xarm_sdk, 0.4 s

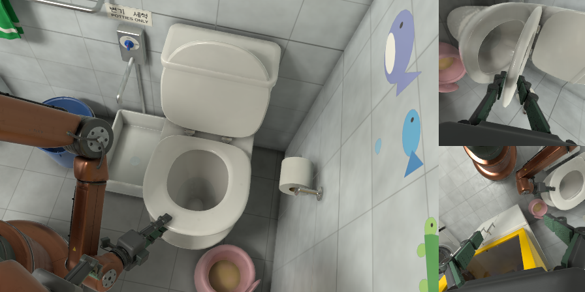R 507 73 1065, 0 0 -100, 0 100 0, 138. L 497 380 580, 25 81 -53, -2 55 83, 30. Camera 679 125 1770, -10 44 -89, 91 40 9
right.set_servo_cartesian([506.8, 73.3, 1065.0, -179.9, -0.2, -180.0])
right.set_gripper_position(850)
left.set_servo_cartesian([497.1, 379.7, 580.2, 122.4, 9.0, 168.4])
left.set_gripper_position(184)

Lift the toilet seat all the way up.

right.set_servo_cartesian([506.5, 73.7, 1064.9, -179.8, -0.1, -179.9])
left.set_servo_cartesian([486.4, 436.3, 680.3, 128.6, 15.1, 171.3])
left.set_gripper_position(179)
